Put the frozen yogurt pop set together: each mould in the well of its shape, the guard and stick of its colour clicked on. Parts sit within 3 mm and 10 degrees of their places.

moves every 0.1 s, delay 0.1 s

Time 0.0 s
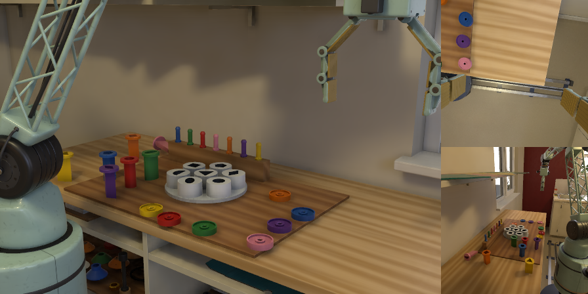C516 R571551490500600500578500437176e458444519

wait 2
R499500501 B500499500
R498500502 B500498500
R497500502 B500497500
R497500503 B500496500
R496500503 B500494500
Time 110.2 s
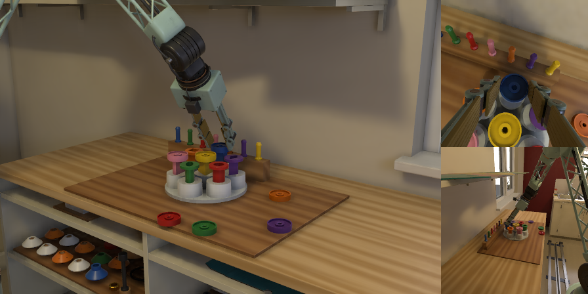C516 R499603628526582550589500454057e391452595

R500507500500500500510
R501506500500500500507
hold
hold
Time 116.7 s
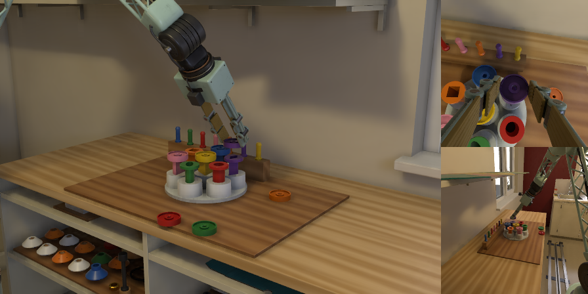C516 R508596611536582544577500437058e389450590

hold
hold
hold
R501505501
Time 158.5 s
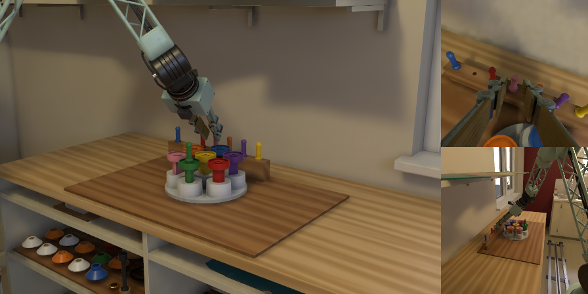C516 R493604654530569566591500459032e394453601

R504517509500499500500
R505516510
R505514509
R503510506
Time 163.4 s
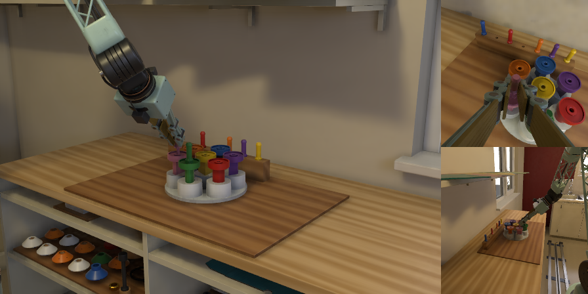C516 R468598611529569566591500459013e377446579

R500511499
R500509499
R500511500
R500511501
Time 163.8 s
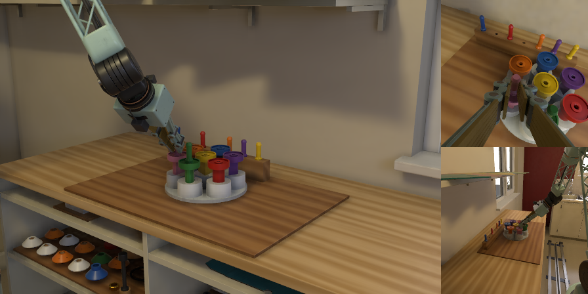C516 R468601611530568566591499459013e379447578

R500510501
R500506502
R500502502
R501498502
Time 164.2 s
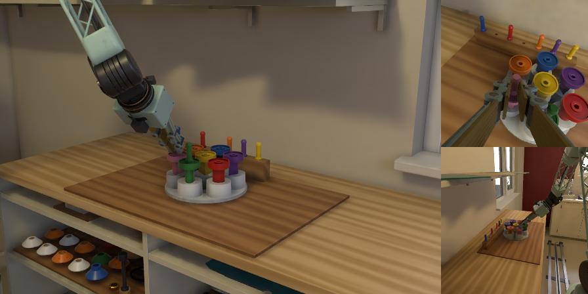C516 R468601611530569566591500459013e378446578

R500495501
R500495500
hold
hold
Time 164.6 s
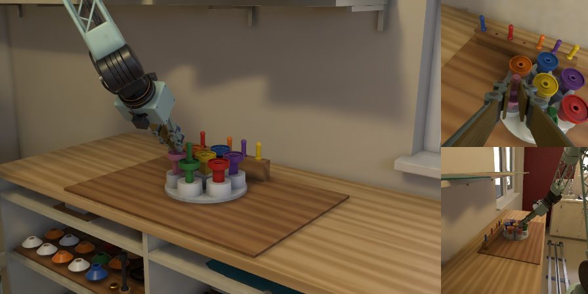C516 R468600611530570565591499459013e377445579

hold
R500502500
R500504500500500500518
hold
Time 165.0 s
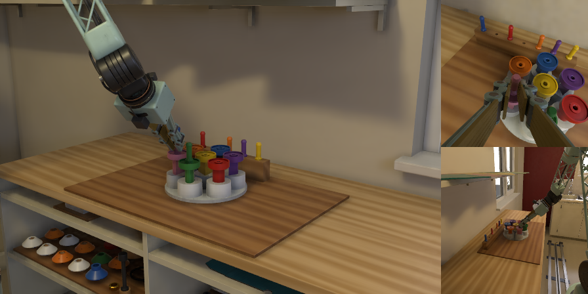C516 R468600611530570565591500459013e377446579

hold
hold
R500501500
hold
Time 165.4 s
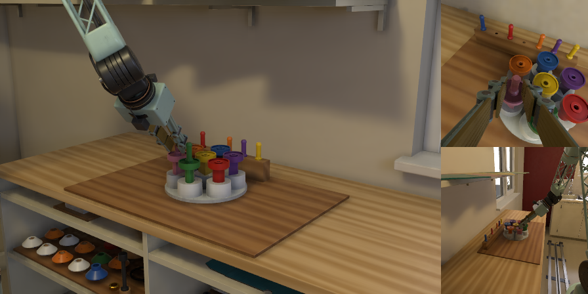C516 R468600611530570565591500459032e378446579

R500499500
R500494500
R500487500
R500475500
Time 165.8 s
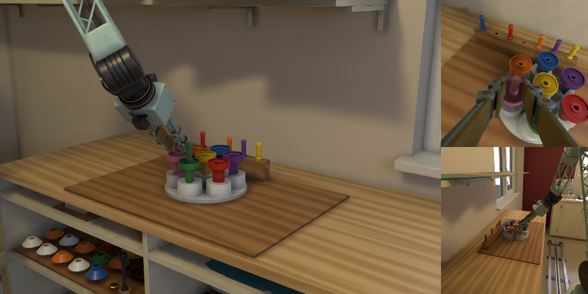C516 R468599611530570565591500459032e376445580

R501465502
R502465510
R505471521
R509482534
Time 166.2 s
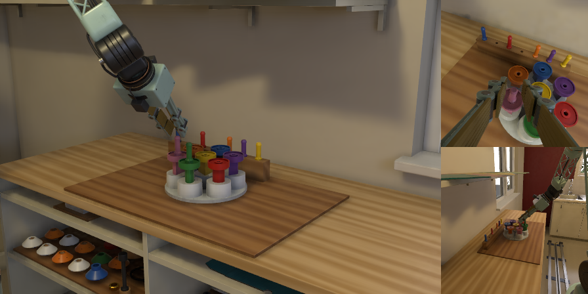C516 R469586614530570565591500459032e366440585

R510492543
R512502548
R512507549
R512512549
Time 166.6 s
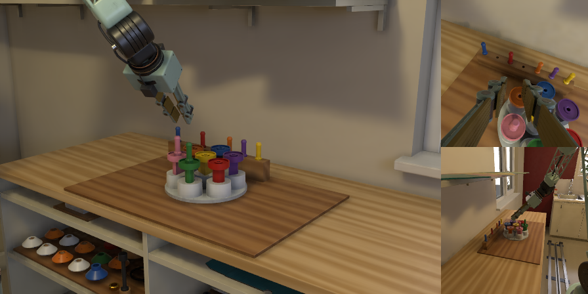C516 R473583631529571565591500459032e368440593

R512517547
R512522544
R513527541
R512530535502501499500
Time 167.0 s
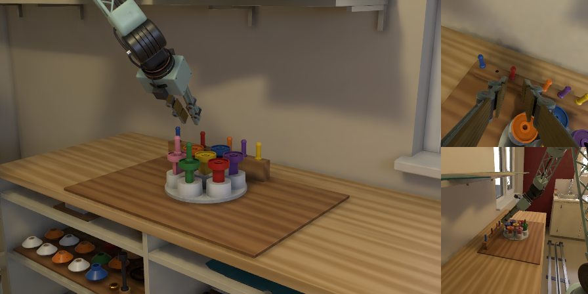C516 R478591650529571565591500459032e377443601

R511531528
R507525519
R504517511
R501507504
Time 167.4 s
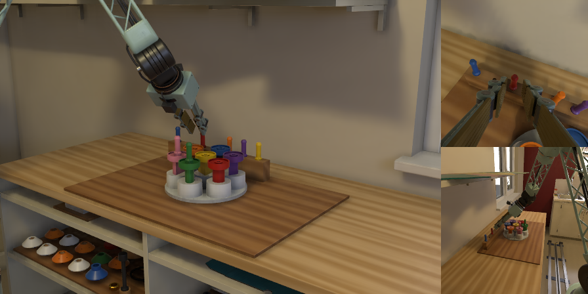C516 R482602661529570566591500459032e387449605

hold
hold
hold
R502507504
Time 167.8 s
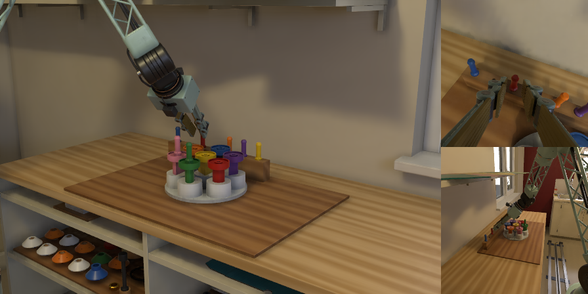C516 R482603661530569566591500459032e387449605

R504513507500499500500
R506518510
R505516510
R503514509
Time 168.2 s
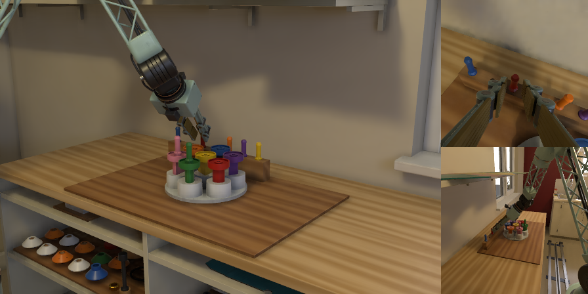C516 R484608664529569566591500460032e393452607

R503511507
R501505503
R501502501
hold
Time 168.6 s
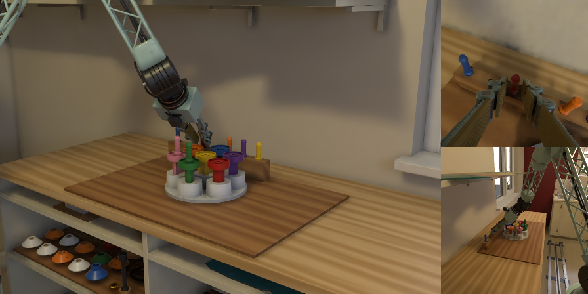C516 R485612667529569566591500460032e396454608

R500500500500500500468
hold
hold
hold
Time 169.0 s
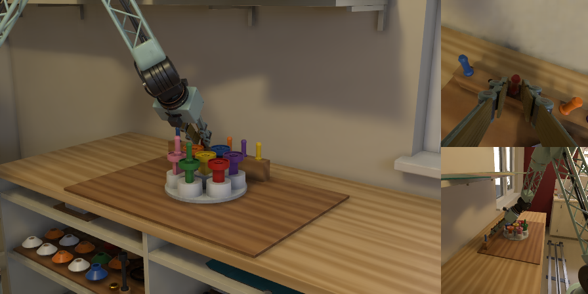C516 R485612667529569566591500460015e396454608

hold
hold
R500499500
R500494500
R500486500
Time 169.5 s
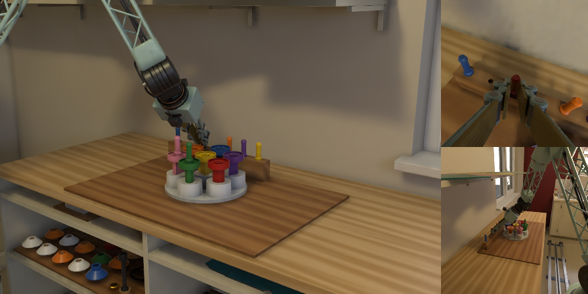C516 R485611667529569566591500460013e395454608

R500473499
R500462500
R500460499
R501465498500500500500
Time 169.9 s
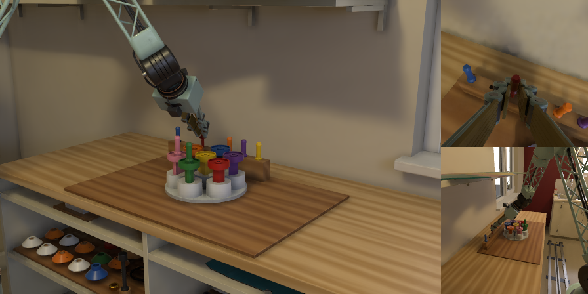C516 R484599667529569566591500459013e385447608

R502471487
R504475475
R507479462
R508484455
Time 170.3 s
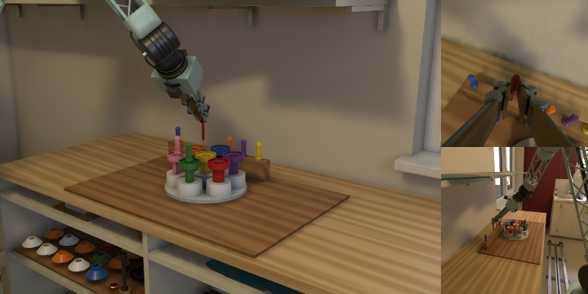C516 R486588660530570565591499459013e378444603

R508487450
R508489449
R509491449
R509492449
